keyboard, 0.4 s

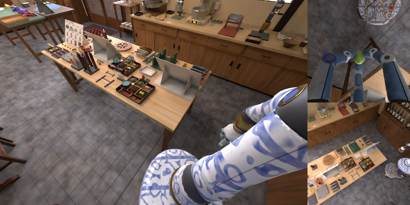R 377 628 244, 0 100 0, -88 1 47, 20, tips 0 -17 147, 16 9 146, -16 9 146. Base. Camera 826, 0 77 63, 100 0 0

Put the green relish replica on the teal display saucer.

> x15 B 10 91 -12.5
